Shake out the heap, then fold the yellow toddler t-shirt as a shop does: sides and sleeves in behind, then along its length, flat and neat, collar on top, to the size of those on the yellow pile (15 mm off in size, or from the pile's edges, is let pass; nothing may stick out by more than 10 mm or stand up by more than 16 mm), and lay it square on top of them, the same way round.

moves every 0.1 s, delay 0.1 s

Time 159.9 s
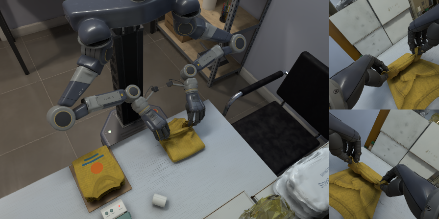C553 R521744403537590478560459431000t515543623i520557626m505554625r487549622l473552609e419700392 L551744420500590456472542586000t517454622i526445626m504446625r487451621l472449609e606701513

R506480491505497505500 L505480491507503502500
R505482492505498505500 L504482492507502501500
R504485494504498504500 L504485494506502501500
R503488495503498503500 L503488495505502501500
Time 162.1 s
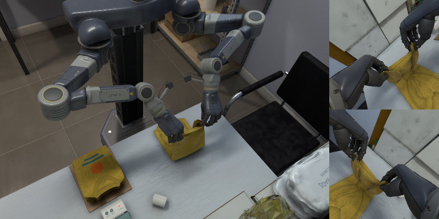C553 R530720389519598499573485433000t515543623i520557626m505554625r487549622l473552609e426664383 L560720405491598483480514597000t517454622i527445626m505446625r487451621l472449609e612661498

hold
R499499501500500500500
hold
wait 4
R497501505 L497501505499499499500
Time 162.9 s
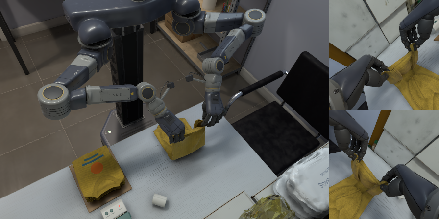C553 R530719388519598500573486433000t515543623i520557626m505554625r487549622l473552609e426663383 L560719405490598484480513597000t517454622i527445626m505446625r487451621l472449609e611659498

R494503509498500499500 L494502509497499499500
R493504512497501498500 L493503512496499499500
R492504513498501497500 L492504513496499499500
R491506514497501497500 L491506514496499499500
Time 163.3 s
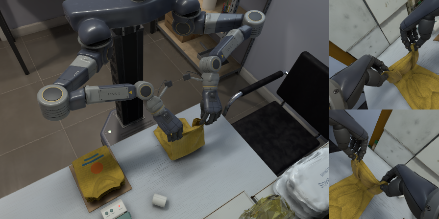C553 R529720391520598497572483433000t515543623i520557626m505554625r487549622l473552609e425666383 L559720408492598481479517596000t517454622i527445626m505446625r487451621l472449609e612662499

R491508515497502497500e498513501 L491508515496499499500e501515505
R491510516497502497500e500515501 L491510516496498499500e501518504
R490512517496502497500e499520501 L490511517495498499500e500524505
R490514517496503497500e500524502 L490514517495498499500e499529504
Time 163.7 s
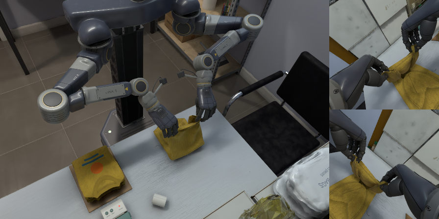C553 R525724397525597493569477432000t515543623i520557626m505554625r487549622l473552609e423672383 L555724414494596475477523595000t517454622i527445626m505446625r487451621l472449609e613670502

R490516516497503497500e501525503 L490516516495497499500e498530504
R491518515497502497500e500525504 L491517515495497499500
R492519514497502497500e499525504 L492518513496498499500
R493519513497502497500e500524505 L492520512496499499500
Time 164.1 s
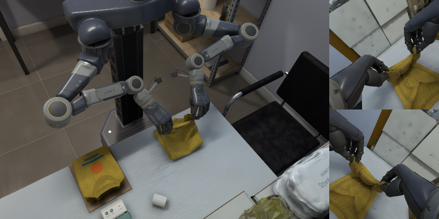C553 R521731403530595487565470431000t515543623i520557626m505554625r487549622l473552609e423683385 L551731420496594467474531591000t517454622i527445626m505446625r487451621l472449609e612683505

R493520511497502497500e500522506 L493520512496499498500
R494520510497501497500e499520507 L494520510496499499500
R495520509497501497500e499518506 L495520509496499499500
R495519507497501498500 L496518508497499499500
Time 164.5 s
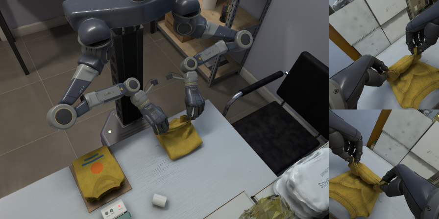C553 R518740408534592482562464430000t515543623i520557626m505554625r487549622l473552609e423693387 L548740425498592461473537589000t517454622i527445626m505446625r487451621l472449609e609694509

R496518506497500498500 L496517506497500499500
R497516505498500498500 L497516505497500499500
R497514504498500499500 L498515504498500499500
R498512503499500499500 L498513502
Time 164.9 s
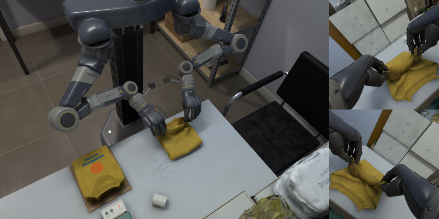C553 R517748410537590478560459431000t515543623i520557626m505554625r487549622l473552609e422699390 L546748427500590456473542587000t517454622i527445626m505446625r487451621l472449609e606701513

R499510502499500499500 L499510501499500500500
R500506501 L499505501
L500502501
L500500501
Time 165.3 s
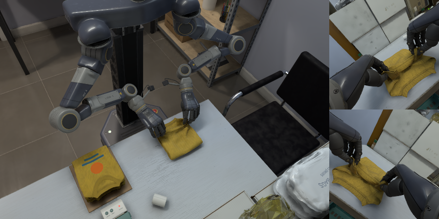C553 R516752411538589476559457432000t515543623i520557626m505554625r487549622l473552609e423702391 L546752428500589455473543586000t517454622i527445626m505446625r487451621l472449609e605703514

R499499501
hold
hold
R499499501501500500500 Lt502475486
Rt503520491i500485494m500495498r500502500l500502500 L499499501501500500500t501483491i494514494m500506497r500498500l500498500
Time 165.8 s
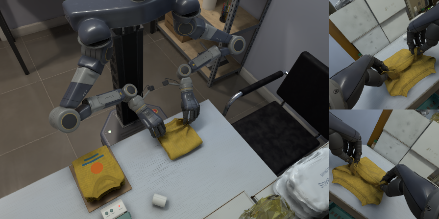C553 R516752411538590477559457432000t515543623i520557626m505554625r487549622l473552609e423702391 L546752428500589455473543586000t517454622i527445626m505446625r487451621l472449609e605703514

R499499502501500501500t501503498i501496497m499502499r500507500l499507500 L499498502502500500500t499500499i495504497m500498499r500492500l498493500
R498499503502500502500t500493501i501501499m499504500r500510500l499507500 L498498503502500500500t499510502i495498499m500496500l500492500
R497498504502499503500t499485502i500508500m500510501r500513500l500512500 L497498504503501501500t499518503i497491500m500490501r500490500l500490500
R497497505503498503500t499487502i500506500m500506501r500506500l500506500 L497498505504502501500t500514503i498494501m500494501r500494500l500494500
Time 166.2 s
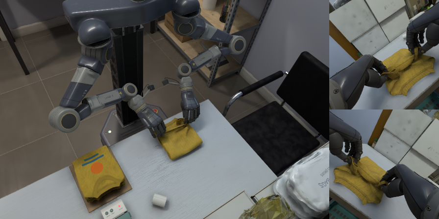C553 R516752412536591479561460431003t515540623i521557625m504558624r487558622l472558609e422701391 L546752428500591458473541587002t515460623i522443625m504443625r487444621l472441609e605703513

R497497505504498503500t500488500i500509500m500508500r500508500l500508500 L497497506505502501500t500513501i499490500m500491500r500491500l500492500
R496497505505498504500t500497500i500503500m500502500r500503500l501504500e502489496 L496497506506502502500t500503500i500497500m500497500r500495500l501495500
R496496506505498506500t500495500i500506500m500506500r500507500l501508500 L496496506508502502500t500505500i500494500m500494500r500492500l501492500
R497495507506497507500 L497494506509503502500t500502500i500498500m500497500r500496500l501496500
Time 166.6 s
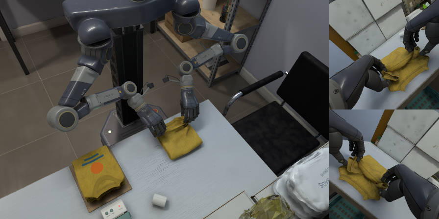C553 R514751414531594486565468431024t515527624i521566625m504566625r487566622l472567609e422698389 L544751431496594466475532591024t515473625i521434625m504434625r487434621l472433609e607700512

R497492505507496507500t500495500i500505500m500506500r500506500l500506500 L497492505510504502500t500505500i500495500m500495500r500494500l500494500
R498489503507494508500m500503500r500503500 L498489503511505502500t500502500i500498500m500498500r500498500l500497500e509470483
R500486499508494509500t500496500i500504500m500504500r500504500l500504500 L500486499512506502500t500505500i500495500m500495500r500495500l500495500e509460479
R502484496509494510500t500496500m500503500r500503500l500503500 L502485496513506502500t500503500i500497500m500497500r500497500l500497500e508452478
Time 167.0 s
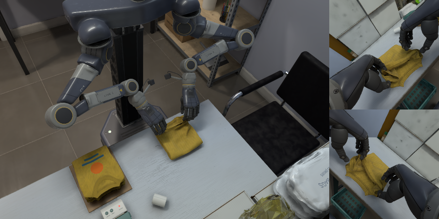C553 R513747416520598498573484433034t515522624i521572625m504572625r487572622l473574609e423690386 L543747433491598482480516597033t515477625i521429625m504429625r487429621l473426609e610690507

R504484494509495510500t500496500i500504500m500504500r500504500l500504500 L503484494513505502500t500505500i500495500m500495500r500495500l500496500
R505485493508496509500 L503485492512504502500m500497500l500497500
R503490496505498505500 L501490495508503501500
R501496500
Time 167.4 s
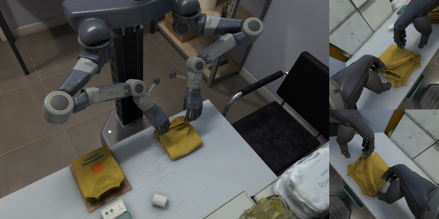C553 R515741413506599510578502438043t514518624i521576625m504576625r487577622l473579609e426672382 L545741430488599500487498599043t515482625i521424625m504424626r487423621l473422609e612670498

R499500502501500501500
R499500501
hold
hold
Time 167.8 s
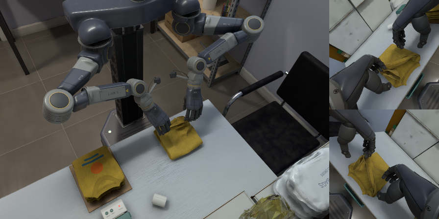C553 R515740414504599512578504438043t514518624i521576625m504576625r487577622l473579609e427669382 L544740430488599502488497599043t515482625i521424625m504424626r487423621l473421609e612667496

hold
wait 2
L498500504502500500500
L496501508504500500500
L494503511505500499500
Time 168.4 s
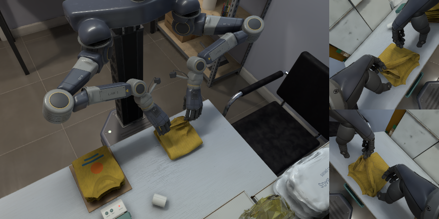C553 R515740414504599512578504438043t514518624i521576625m504576625r487577622l473579609e427669382 L544741432488599504488494599044t515482625i521424625m504424626r487423621l473421609e612667496

L493506513506500499500
L493510514505500499500
L493513515503501500500e498508495
L494515515e500511498
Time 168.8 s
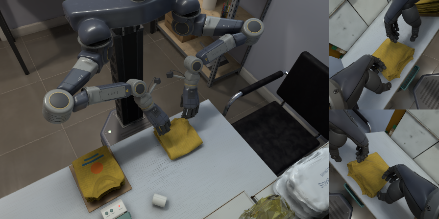C553 R514740414504599512578504438043t514518624i521576625m504576625r487577622l473579609e427669382 L541744437489599511488487598044t515482625i521424625m504424626r487423621l473421609e611668493

L495516515
L496513513
L496509509
L497505505
